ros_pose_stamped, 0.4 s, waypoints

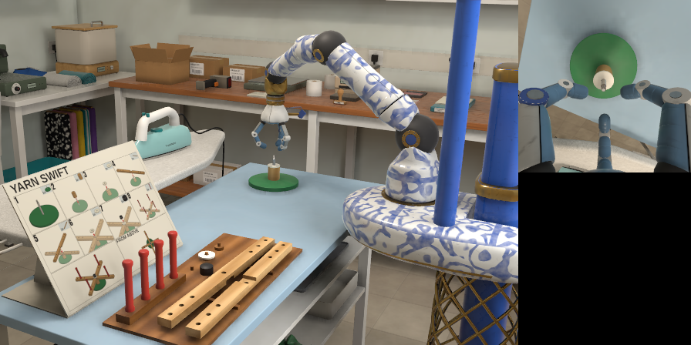R 576 -205 909, 0 1 -100, -6 100 1, 49, tips 0 -33 134, 28 16 134, -28 16 134. Base. Camera -321 1633 1465, 44 -85 -30, -89 -46 2
pose: {position: {x: 0.5764, y: -0.2051, z: 0.9086}, orientation: {x: 0.029, y: -1.000, z: -0.005, w: 0.000}}
gripper: {position: 0.0491}
thumb: {thumb_x: 0.0000, thumb_y: -0.0330, thumb_z: 0.1337}
index: {index_x: 0.0280, index_y: 0.0159, index_z: 0.1338}
middle: {middle_x: -0.0282, middle_y: 0.0162, middle_z: 0.1336}
base: {forward: 0.0000, left: 0.0000, turn_left: 0.000}

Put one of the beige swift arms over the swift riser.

pose: {position: {x: 0.5763, y: -0.2051, z: 0.9154}, orientation: {x: 0.029, y: -1.000, z: -0.006, w: 0.002}}
gripper: {position: 0.0518}
thumb: {thumb_x: 0.0000, thumb_y: -0.0350, thumb_z: 0.1357}
index: {index_x: 0.0300, index_y: 0.0179, index_z: 0.1358}
middle: {middle_x: -0.0302, middle_y: 0.0172, middle_z: 0.1356}
